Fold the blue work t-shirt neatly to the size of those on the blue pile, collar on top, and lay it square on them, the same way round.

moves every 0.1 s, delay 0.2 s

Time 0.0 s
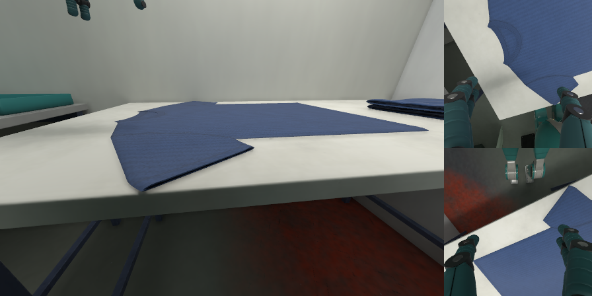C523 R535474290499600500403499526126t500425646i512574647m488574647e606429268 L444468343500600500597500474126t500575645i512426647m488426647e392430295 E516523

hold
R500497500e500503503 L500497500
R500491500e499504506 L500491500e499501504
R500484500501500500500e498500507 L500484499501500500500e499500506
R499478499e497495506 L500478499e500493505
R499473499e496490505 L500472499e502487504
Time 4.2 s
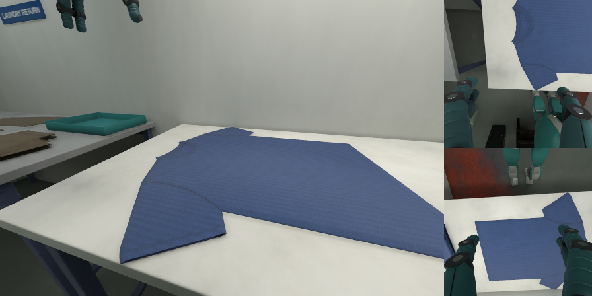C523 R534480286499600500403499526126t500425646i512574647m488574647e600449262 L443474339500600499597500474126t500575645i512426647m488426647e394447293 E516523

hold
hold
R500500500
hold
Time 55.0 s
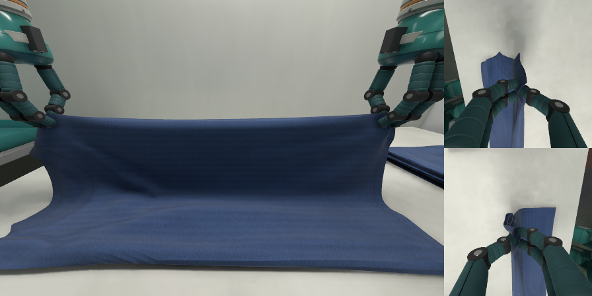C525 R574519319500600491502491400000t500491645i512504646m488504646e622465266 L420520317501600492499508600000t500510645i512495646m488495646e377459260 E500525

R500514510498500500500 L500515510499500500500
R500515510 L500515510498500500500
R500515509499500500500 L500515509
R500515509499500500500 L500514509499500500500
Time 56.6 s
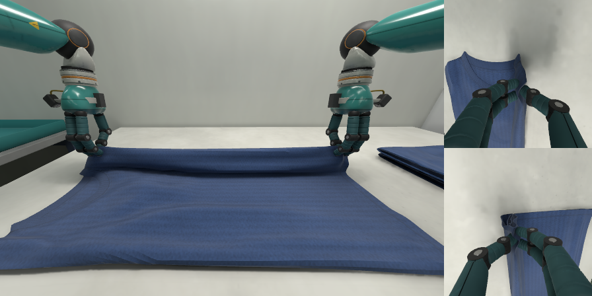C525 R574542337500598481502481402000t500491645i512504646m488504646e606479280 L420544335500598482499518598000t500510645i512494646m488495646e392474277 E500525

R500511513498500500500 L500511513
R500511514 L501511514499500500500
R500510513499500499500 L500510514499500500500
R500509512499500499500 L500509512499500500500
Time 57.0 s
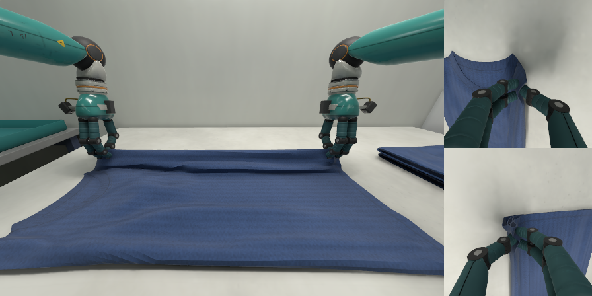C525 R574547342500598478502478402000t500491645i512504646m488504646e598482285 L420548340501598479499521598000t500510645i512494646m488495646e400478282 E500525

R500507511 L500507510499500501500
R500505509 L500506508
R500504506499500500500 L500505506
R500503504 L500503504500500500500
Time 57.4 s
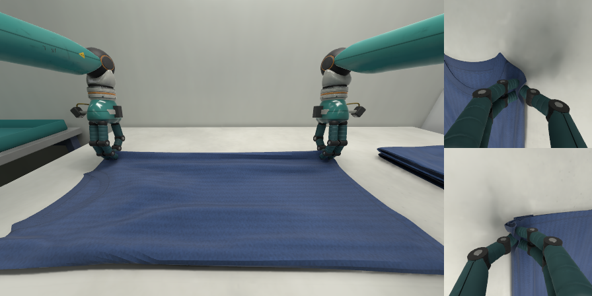C525 R573551348500597476502476403000t500491645i512504646m488504646e588484289 L420553346501597477498523597000t500510645i512494646m488495646e409481287 E500525

R500502503 L500501503
hold
hold
hold
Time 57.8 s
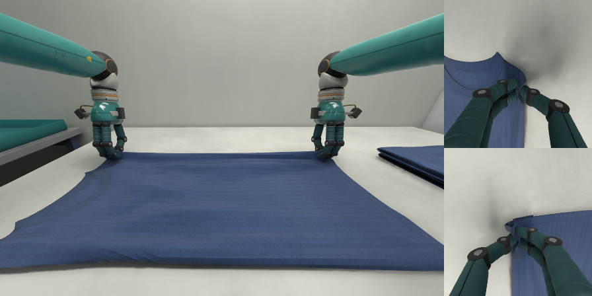C525 R573553350500597475502475403000t500491645i512504646m488504646e583484291 L420554347501597477498523597000t500510645i512494646m488495646e414482288 E500525

hold
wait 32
R500500501501500500500t500522487i500484491m500484491 L499500501t500477487i500516491m500516491
R500499503502500500500t500500497i500505498m500505498 L499500502501500500500t500498496i500496498m500496498
R501499504503500500500t500477501i500522501m500522501 L500500504502500500500t500522500i500474500m500474500
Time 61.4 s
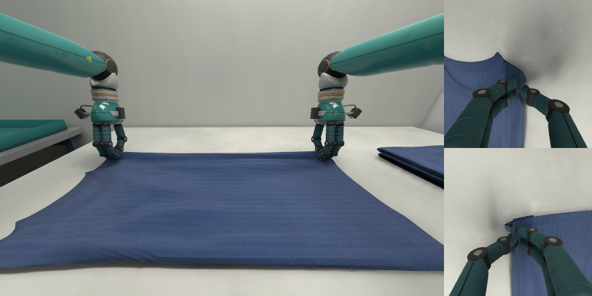C525 R573553350500597476502476403000t500491645i512504646m488504646e583484291 L420554348501597477498523597000t500510645i512494646m488495646e414482288 E500525

R501499504503500500500t500471501i500528501m500528501 L500500504502500500500t500529501i500474501m500475501
R500499504503500500500t500472502i500528501m500528501 L500499504503500500500t500528502i500472501m500472501
R500499505503500500500t500486500 L500499504503500500500t500513500i500485500m500485500
R500499504503500499500t500495500m500508500 L499500503502500500500t500504500i500493500
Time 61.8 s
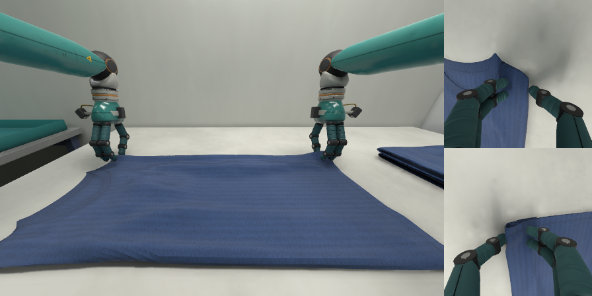C525 R574552351500598480502480402040t500469646i512526647m488526647e584484290 L419554349500598479498521598042t500532645i512472647m488473647e414482288 E500525

R500500504503500500500m500502500 L500500504502500500500m500498500
R500500504502500500500i500501500 L500500505503500500500
R500500504502500500500 L500500505
R499499505 L500500504502500500500
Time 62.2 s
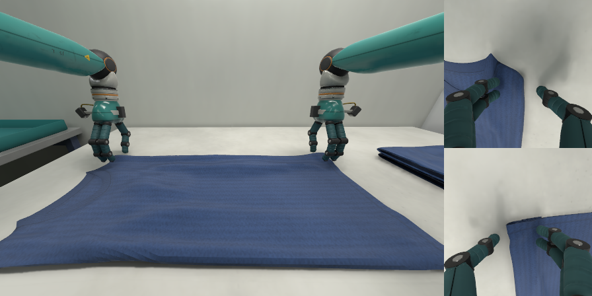C525 R574552353501599484502484401061t500461646i512538647m488538647e586484290 L419554351500599483498517599060t500539646i512462647m488462647e413482288 E500525

R500500505502500500500 L501500504502500500500
R499500504 L500500504502500500500
R501500503502500500500 L500500503502500500500
R500499503502500500500 L500499503502500500500
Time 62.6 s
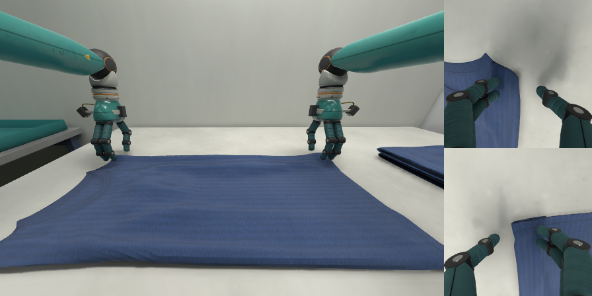C525 R573552355501599486502486401061t500461646i512538647m488538647e585484290 L419554353500599486498514599060t500539646i512462647m488462647e413482288 E500525

R500499502502500500500 L500499502502500500500
R499499502503500500500 L500498502502500500500
R500497501503500500500 L500497501503500500500
R500494500503500500500e513493497 L500494501504500500500
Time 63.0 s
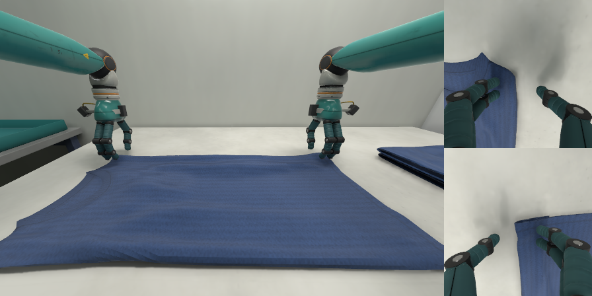C525 R573552357501599490502490401061t500461646i512538647m488538647e586483290 L419553354500599489498511599060t500539646i512462647m488462647e412481288 E500525

R500490500503500500500 L499490501503500500500
R500488500503500501500 L500488500503500500500
R500487500503500501500 L501486500503500500500
R500487498502500500500 L500487498502500500500
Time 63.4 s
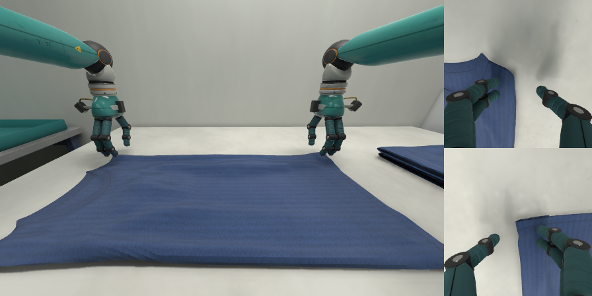C525 R573548357501600495502495400061t500461646i512538647m488538647e591481289 L419550355500600494498506600060t500539646i512462647m488462647e408479286 E500525

R500486496501500500500 L499486496
R500484493501500500500 L500484493501500499500
R500483491501500500500 L500482491
R500481489 L500481488501500500500
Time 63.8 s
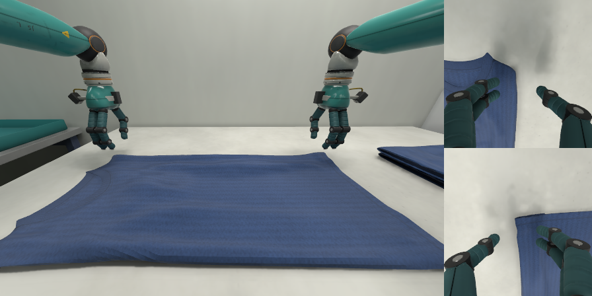C525 R573542356501600498502498400061t500461646i512538647m488538647e596478287 L419543354500600497498503600060t500539646i512462647m488462647e403476284 E500525

R500480487501500500500 L500480486
R500478485 L500478485
R500478483 L500478484501500500500
R500480485500500501500 L500480485
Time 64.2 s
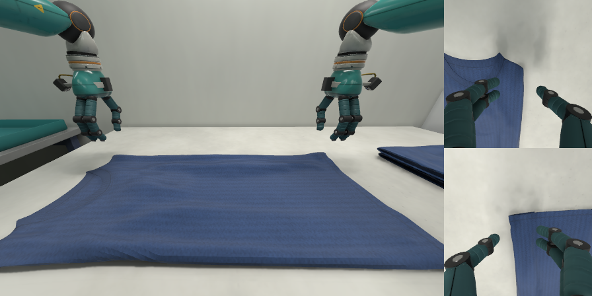C525 R574534352501600500502500400061t500461646i512538647m488538647e603474283 L419536349500600499498501600060t500539646i512462647m488462647e395471280 E500525

R500484488 L499484488
R500492493 L500491493
R500498498
R500500500500500500500
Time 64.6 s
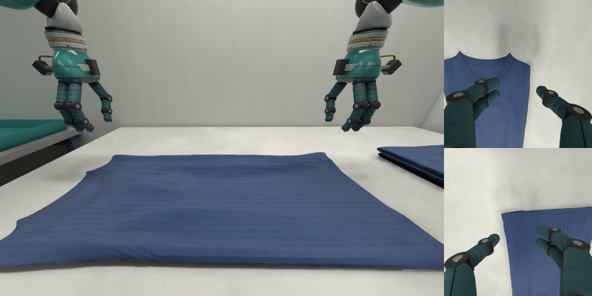C525 R574525345500600500502500400061t500461646i512538647m488538647e609470279 L419527343500600500498500600060t500539646i512462647m488462647e389466275 E500525

hold
hold
E500502
E500515
E500534
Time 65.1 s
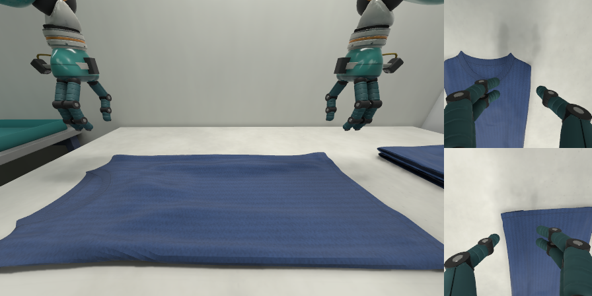C525 R574525345500600500502500400061t500461646i512538647m488538647e609470279 L419526342500600500498500600060t500539646i512462647m488462647e389466275 E500525

E500546
E500539
hold
hold
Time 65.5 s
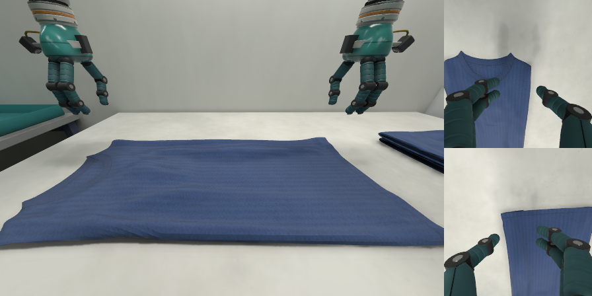C529 R574523345500600500502500400061t500461646i512538647m488538647e609468279 L419525342500600500498500600060t500539646i512462647m488462647e389464275 E500530

hold
hold
hold
hold
R500503501t500502500i500498500m500498500 L500502501t500498500i500502500m500502500e501497500
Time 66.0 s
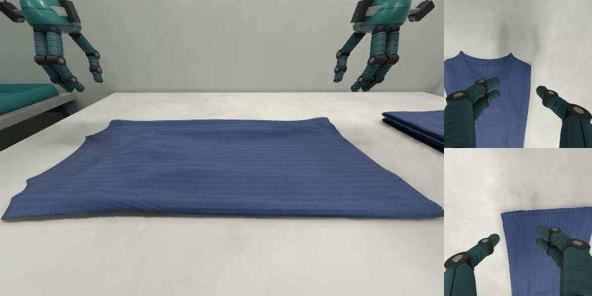C536 R574521345500600500502500400061t500461646i512538647m488538647e609465279 L419522343500600500498500600060t500539646i512462647m488462647e389461276 E500536

R500506502t500510500i500490500m500495500 L500506501t500490500i500505500m500510500
R500511503t500507500i500495500 L501511502t500493500i500505500m500505500
R499516504499500500500t500505500i500495500m500494500 L502516503t500495500i500505500m500505500
R498518504t500504500i500496500m500494500 L502518504t500496500i500505500m500504500
